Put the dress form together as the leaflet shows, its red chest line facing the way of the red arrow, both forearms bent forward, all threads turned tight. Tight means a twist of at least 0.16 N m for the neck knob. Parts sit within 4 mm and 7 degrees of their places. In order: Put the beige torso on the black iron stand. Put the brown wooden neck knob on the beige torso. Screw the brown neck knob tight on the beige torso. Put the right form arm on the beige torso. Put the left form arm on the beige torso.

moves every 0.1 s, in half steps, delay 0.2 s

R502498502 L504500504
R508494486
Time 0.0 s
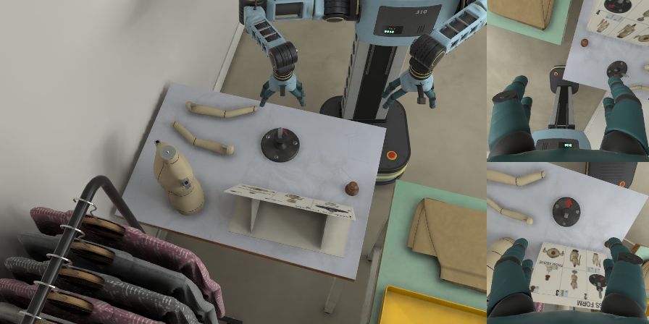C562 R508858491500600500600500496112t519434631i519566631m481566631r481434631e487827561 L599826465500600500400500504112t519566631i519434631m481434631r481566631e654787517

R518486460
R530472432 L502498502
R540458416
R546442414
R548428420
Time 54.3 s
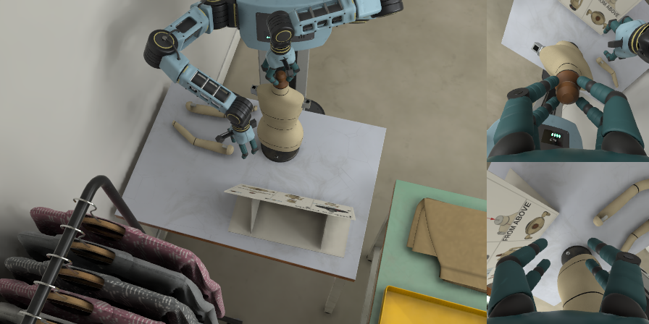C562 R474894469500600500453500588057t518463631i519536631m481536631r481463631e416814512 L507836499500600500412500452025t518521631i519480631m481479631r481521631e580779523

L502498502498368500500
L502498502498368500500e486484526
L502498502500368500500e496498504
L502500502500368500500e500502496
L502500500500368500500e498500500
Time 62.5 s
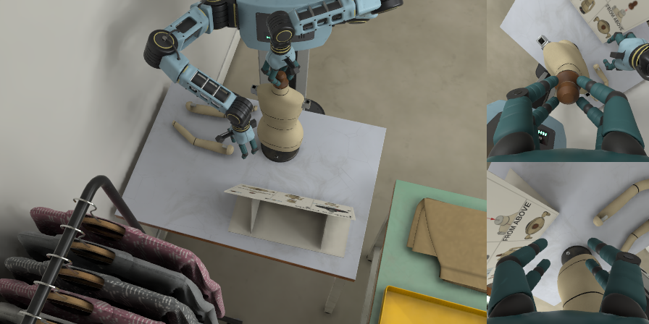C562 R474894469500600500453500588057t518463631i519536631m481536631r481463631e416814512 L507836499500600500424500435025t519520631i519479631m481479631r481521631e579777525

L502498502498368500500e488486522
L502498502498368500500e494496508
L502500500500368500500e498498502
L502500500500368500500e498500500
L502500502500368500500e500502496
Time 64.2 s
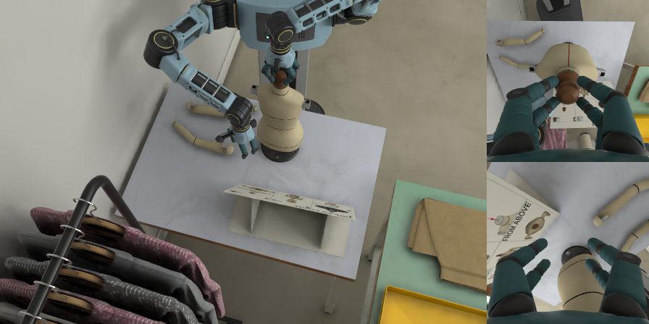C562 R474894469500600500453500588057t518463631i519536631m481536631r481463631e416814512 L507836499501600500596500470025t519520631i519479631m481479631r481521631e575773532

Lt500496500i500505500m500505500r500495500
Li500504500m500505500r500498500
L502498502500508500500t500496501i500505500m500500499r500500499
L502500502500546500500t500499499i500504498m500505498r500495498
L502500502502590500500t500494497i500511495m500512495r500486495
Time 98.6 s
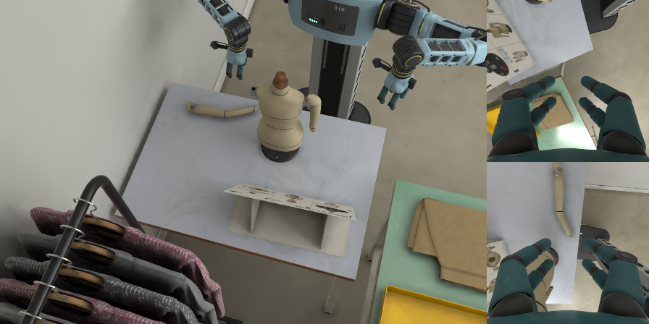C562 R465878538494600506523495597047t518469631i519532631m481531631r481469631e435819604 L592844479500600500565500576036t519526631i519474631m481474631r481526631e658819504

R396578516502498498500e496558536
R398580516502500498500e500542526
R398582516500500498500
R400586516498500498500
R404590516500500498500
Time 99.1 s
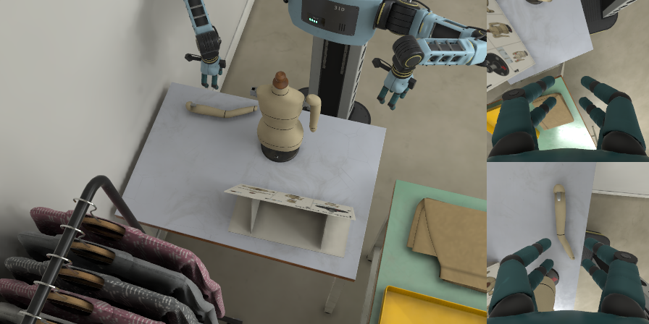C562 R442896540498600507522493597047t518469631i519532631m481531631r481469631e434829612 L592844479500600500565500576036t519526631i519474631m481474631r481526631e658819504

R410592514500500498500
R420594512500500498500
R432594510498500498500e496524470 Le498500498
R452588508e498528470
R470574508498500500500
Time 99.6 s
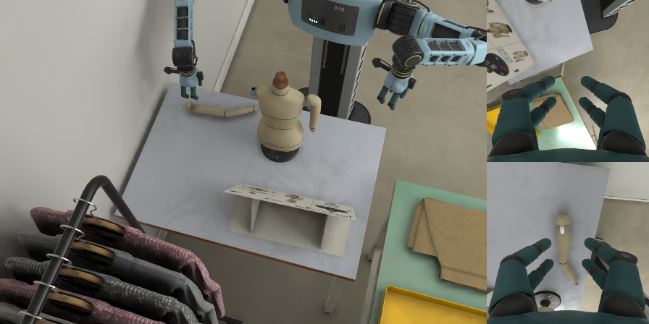C562 R422916543502600508522492597047t518469631i519532631m481531631r481469631e433833608 L592844479500600500565500576036t519526631i519474631m481474631r481526631e658819504

R486546506
R496522504
hold
hold
hold
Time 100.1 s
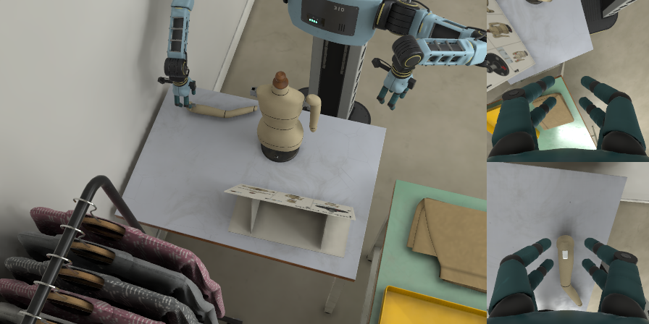C562 R417928543502600507522492597047t518469631i519532631m481531631r481469631e433836605 L592844479501600500565500576036t519526631i519474631m481474631r481526631e658819504

hold
hold
R500518500
R500536500502498500500
R500550502
R500552502
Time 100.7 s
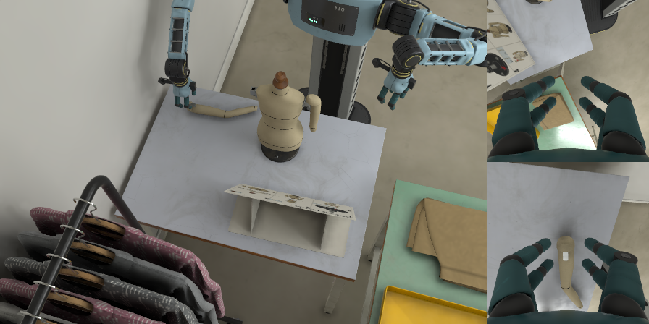C562 R417931543502600508521492597047t518469631i519532631m481531631r481469631e433837603 L592844479500600500565500576036t519526631i519474631m481474631r481526631e658819504

R500546502500500502500
R502538502
R502530502
R502522502
hold
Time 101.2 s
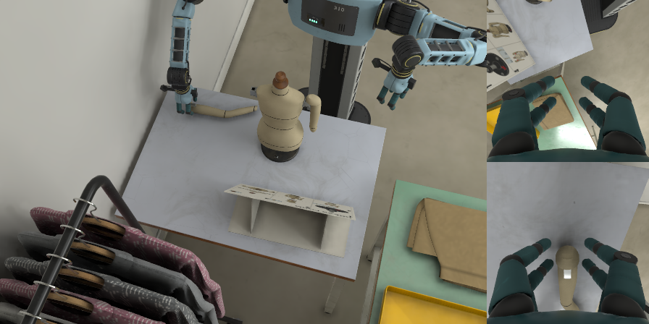C562 R417941543502600508521491597047t518469631i519532631m481531631r481469631e433840598 L592844479501600500565500576036t519526631i519474631m481474631r481526631e658819504

hold
hold
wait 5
Rt500512500i500488500m500488500r500512500
hold
Rt500508500i500492500m500493500r500508500
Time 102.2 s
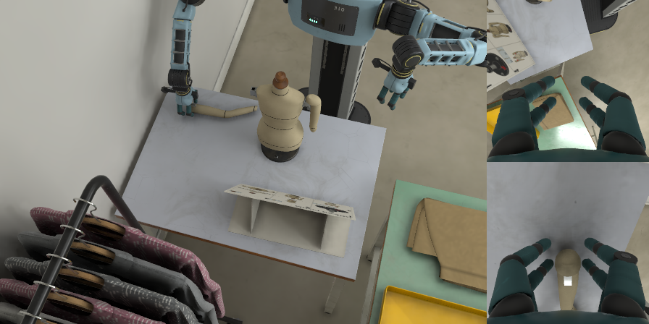C562 R417943543502600508521492597043t518471631i519530631m481529631r481470631e433841597 L592844479501600500565500576036t519526631i519474631m481474631r481526631e658819504

Ri500496499m500495499r500505499
R502500500t500501499i500496498m500492497r500507497
Ri500496498r500508497
hold
Rr500507498
hold
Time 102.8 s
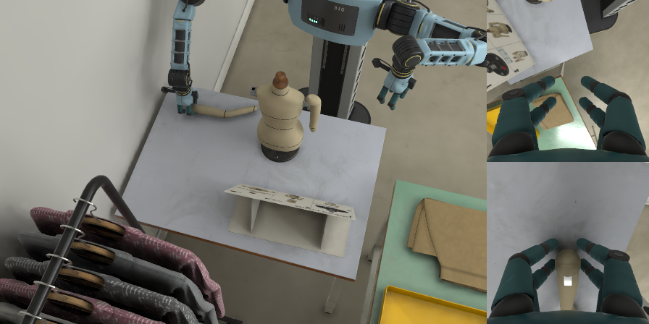C562 R417943543502600508521492597022t518480630i519518629m481523631r481476631e433841597 L592844479501600500565500576036t519526631i519474631m481474631r481526631e658819504

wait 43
R502484502
R502460502
R504430502
R504408500
R508392500500500498500
R512382498500500496500
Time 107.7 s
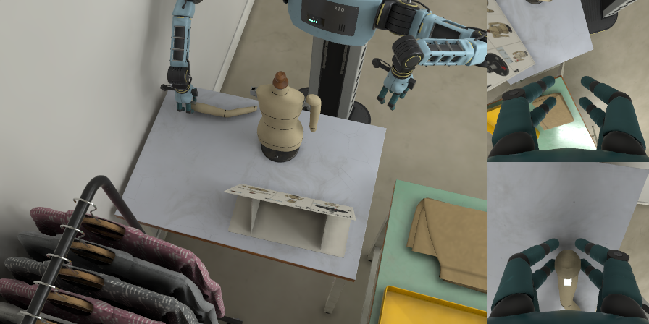C562 R417935543501600508521492597022t518480630i519518629m481523631r481476631e433838602 L592844479501600500565500576036t519526631i519474631m481474631r481526631e658819504

R516378498498500490500
R518380498498500480500
R520382498496500472500
R522382496496500468500
R528382494494500466500e504482506
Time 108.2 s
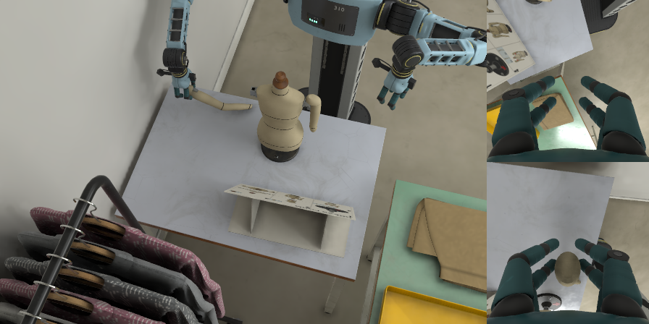C562 R420909543508599506520493598022t518480630i519518629m481523631r481476631e434834612 L592844479501600500565500576036t519526631i519474631m481474631r481526631e658819504

R532382494494500466500e502478500
R534388494494500468500
R532398494494500472500
R532412494496500474500
R528426496496500478500
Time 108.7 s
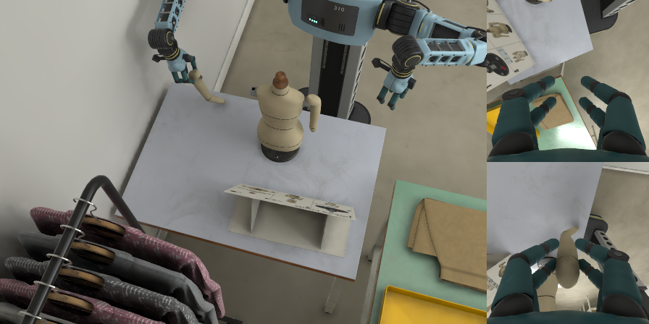C562 R427883541531595501519493598022t518480630i519518629m481522630r481477630e434830613 L592844479501600500565500576036t519526631i519474631m481474631r481526631e658819504

R520448498498498484500
R512472500
hold
hold
hold
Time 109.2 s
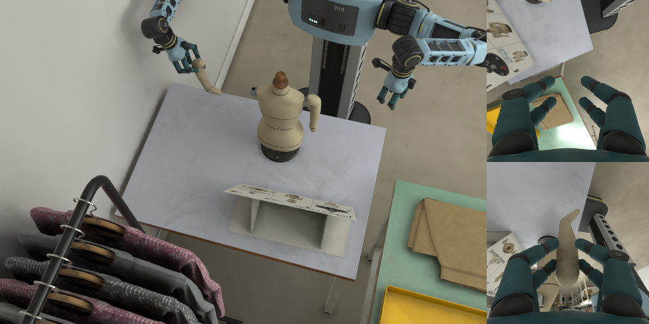C562 R431871540542591499517493598022t518480630i519518629m481521630r481478630e434829612 L592844479501600500565500576036t519526631i519474631m481474631r481526631e658819504

hold
hold
hold
hold
hold
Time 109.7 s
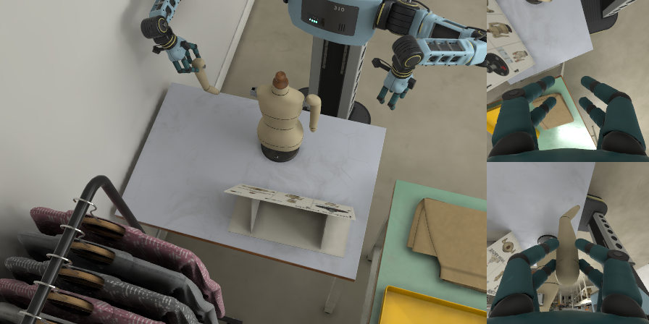C562 R431871540543590499517493598022t518480630i519518629m481521630r481478630e434829612 L592844479501600500565500576036t519526631i519474631m481474631r481526631e658819504

hold
R512468492500502500500t500502499i500496499m500491498r500509498
R526440480500504502500t500510496i500485494m500480492r500521492
R554430458498504502500t500518492i500473486m500468484r500533484
R578440438498504504500t500518492i500474486m500466482r500535482
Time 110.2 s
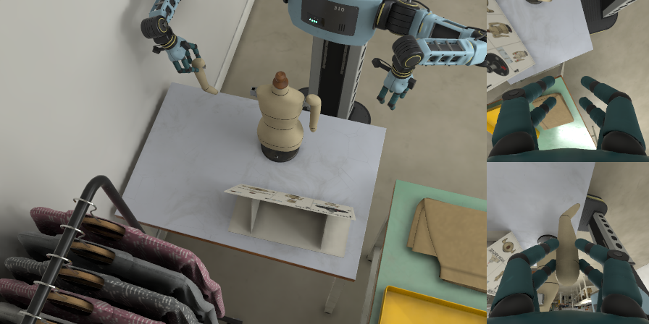C562 R432868539543590499518493598019t518481629i519516629m481521630r481478630e434827611 L592844479501600500565500576036t519526631i519474631m481474631r481526631e658819504

R594450424498504504500t500511495i500484491m500466482
R598456420498506504500t500503499i500496498m500474488r500526488e502462438
R600460420498506502500t500496502i500505503m500483494r500517494e506460434
R600462420498506502500t500490504i500514506m500492498r500507498e510460430
R602472426498506502500t500486504i500520506m500500501r500499500e514464428
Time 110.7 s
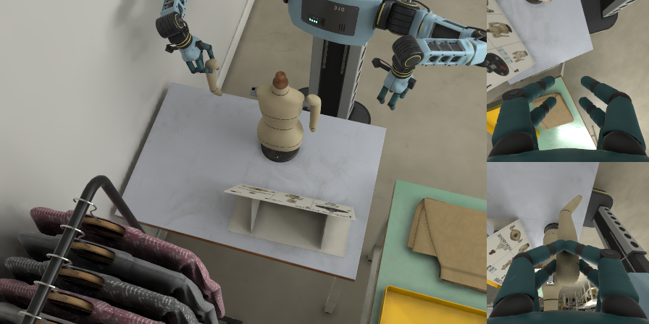C562 R450856524539592497522494597000t518491626i519502623m481520630r481480630e434820600 L592844479501600500565500576036t519526631i519474631m481474631r481526631e658819504

R600486432496506502500t500493502i500511504m500493498r500506498
R592504450t500508497i500490495m500478491r500522491
R576516466496504500500t500520491i500472485m500465481r500535482
R546516482t500519491i500473485m500466481r500535482
R522508494498502500500t500511495i500483491
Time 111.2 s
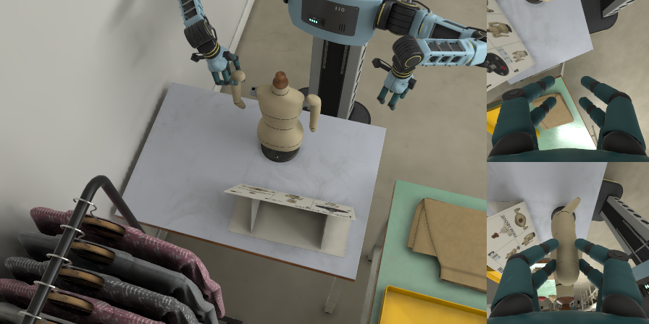C562 R471853509537593494525496597011t518485628i519511627m481520630r481479630e437815586 L592844479501600500565500576036t519526631i519474631m481474631r481526631e658819504

Rt500502500i500496499m500474488r500526488
Rt500495503i500505503m500483494r500517494
Rt500489504i500514506m500493498r500507498
R500500502t500486504i500520506m500501500r500499500
Rt500498500i500504501m500486495r500514495
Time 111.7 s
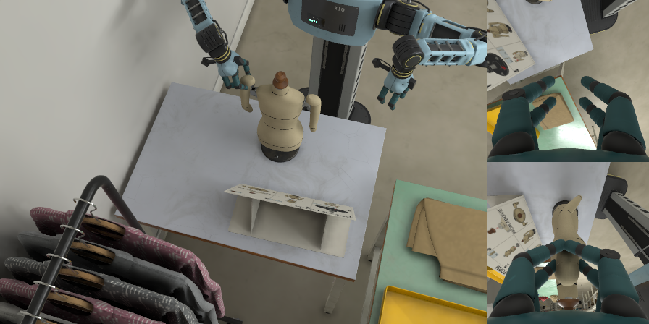C562 R475854508537593493527497596000t518489627i519504624m481519630r481480630e437815585 L592844479500600500565500576036t519526631i519474631m481474631r481526631e658819504

Rt500513494i500484491m500472487r500528487
Rt500521490i500472484m500465481r500535481
Rt500515493i500478487r500534482
Rt500507497i500489494m500467482
Rt500501500i500497499m500475488r500526488
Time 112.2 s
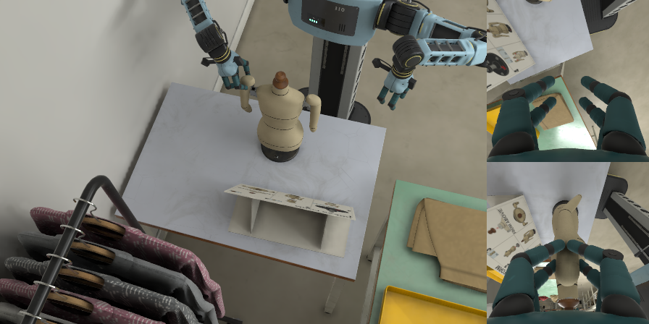C562 R475854507537593493527497596000t518492625i519502622m481519630r481480629e437815585 L592844479500600500565500576036t519526631i519474631m481474631r481526631e658819504

Rt500495502i500506503m500484493r500517494
Rt500489504i500514506m500493498r500507498
Rt500485505i500521507m500501500r500499500
Rt500497501i500505502m500488496r500512496
Rt500512495i500485492m500474488r500527488
R500502504498498498500t500521490i500471484m500465481r500535482
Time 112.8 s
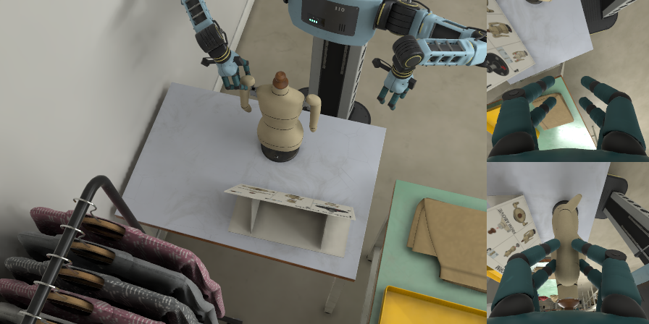C562 R475854508537593493527497596022t518479630i519517629m481520630r481479630e437815585 L592844479500600500565500576036t519526631i519474631m481474631r481526631e658819504

R502506504498498496500t500516493i500476487m500467482
R502510506498498496500t500507497i500489494m500468483r500532483
R502512504498498498500t500500501i500499500m500476489r500524489
R500512502t500494503i500508504m500485495r500514495
R500512502t500488505i500516507m500495499r500505499
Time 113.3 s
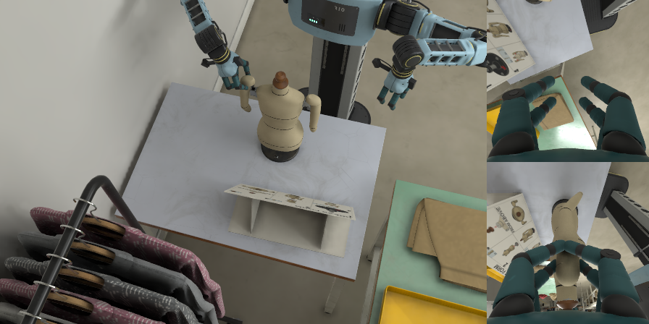C562 R476856508539592493525497597000t518491625i519502622m481519630r481481630e437816586 L592844479500600500565500576036t519526631i519474631m481474631r481526631e658819504

R500512502t500487504i500519507m500499500r500501500
R500514504t500501500i500500499m500484494r500516494
R500514504t500516493i500480489m500470485r500530485
R500512502t500520490i500472484m500466481r500534481
R500512502t500514493i500480489r500533482
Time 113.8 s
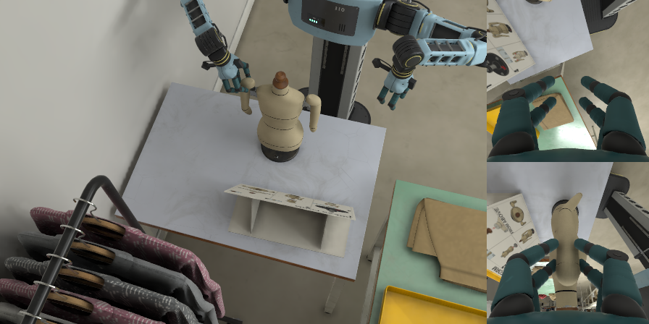C562 R475859508539592493525497597008t518486628i519510626m481519630r481481630e436817586 L592844479500600500565500576036t519526631i519474631m481474631r481526631e658819504

R500514502t500506497i500490495m500468483r500532483
R500514502t500500501i500499501m500477490r500523490
R500512504t500494503i500508504m500486495r500514495
R500512504t500488504i500516506m500495499r500505499
R500512504t500487504i500519506m500499500r500501500
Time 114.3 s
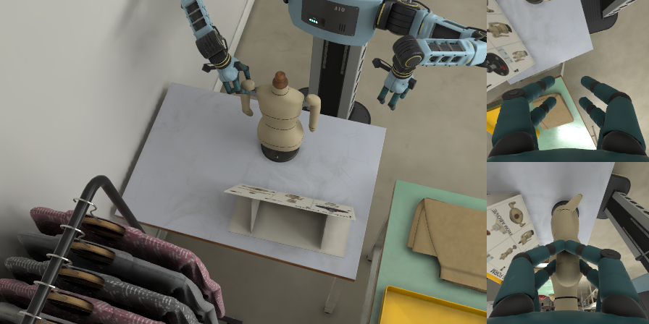C562 R476862508539592493525497597000t518489626i519503623m481519630r481481630e436818586 L592844479500600500565500576036t519526631i519474631m481474631r481526631e658819504

R500512502t500501500i500500499m500484494r500516494
R500512502t500515493i500480489m500470485r500530485
R500510502t500520491i500472485m500466482r500534482
Ri500480489
Rt500506498i500491496m500469483r500531484
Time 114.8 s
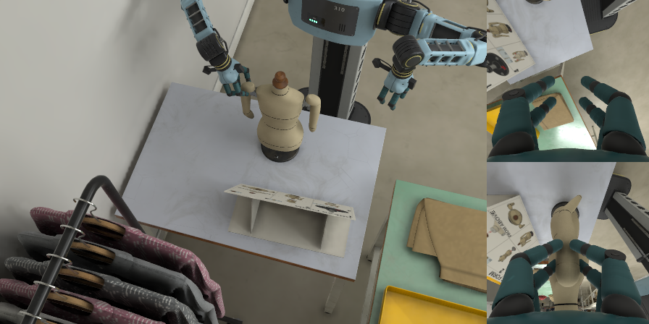C562 R475865508539592492525497597000t518491625i519502622m481518630r481481629e436819587 L592844479500600500565500576036t519526631i519474631m481474631r481526631e658819504

R500498502t500500501i500499501m500477490r500523490
Rt500494503i500508504m500486495r500514495
Rt500488504i500516506m500496499r500505499
Rt500486504i500520506m500502500r500499500
Ri500516505m500501500r500499500
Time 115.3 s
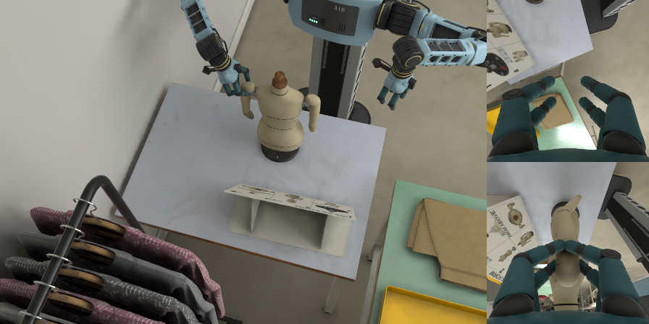C562 R475865508539592492525497597005t518486628i519507625m481519630r481480630e436819587 L592844479500600500565500576036t519526631i519474631m481474631r481526631e658819504

Rt500495502i500509503
Rt500509498i500489497m500485495r500514496
Rt500520493i500473488m500472487r500528488
R500500502t500523489i500467482m500466481r500534482
Rt500515492i500477486
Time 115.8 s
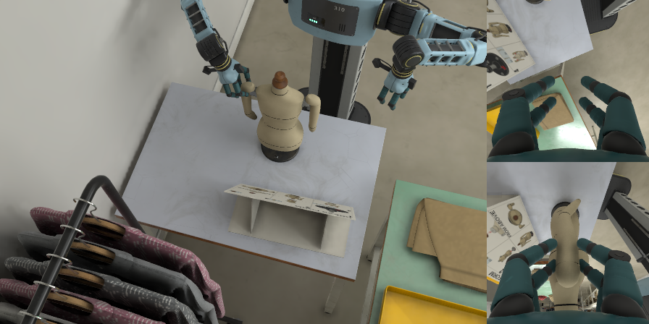C562 R475865508539592492525497597011t518485628i519512627m481519630r481481630e436819587 L592844479500600500565500576036t519526631i519474631m481474631r481526631e658819504

Rt500507496i500489493m500468482
Rt500504498i500494496m500472485r500529485
Rt500495502i500505503m500484493r500516493
Rt500482505i500522508m500503500r500498500
Rt500476506i500530509m500513502r500488502
Rm500514502r500487502
Rt500490502m500513502r500487502
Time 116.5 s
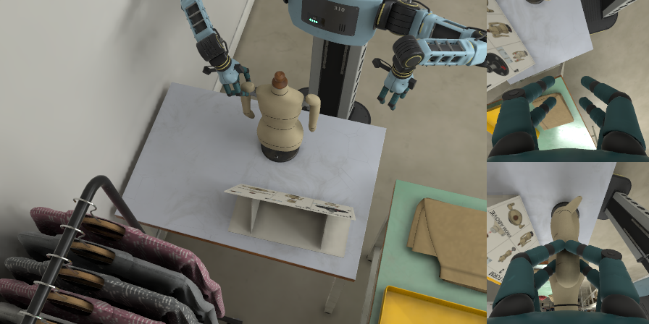C562 R475865508539592492525497597014t518482628i519511626m481520629r481480629e436819586 L592844479500600500565500576036t519526631i519474631m481474631r481526631e658819504

Rt500498500m500505500r500494500
Ri500502500m500501500r500499500
R500488504
R496464504m500499500
R492436506t500501500i500499500
